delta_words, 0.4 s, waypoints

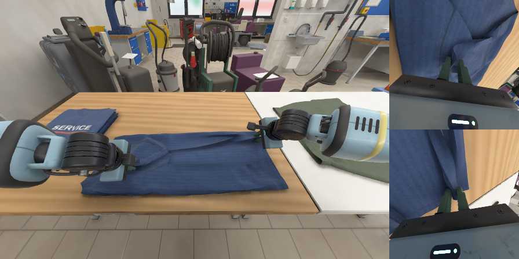R 276 409 399, -1 83 56, -3 -56 83, 15. L -224 404 262, 0 90 44, -4 -44 90, 18. Base. Head 0 42. Camera 436, 0 67 74, 100 0 0

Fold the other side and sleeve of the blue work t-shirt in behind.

R up 2 near 3 tipnear 1 open 5 L up 3 near 3 tipaway 0 open 3 B500500500
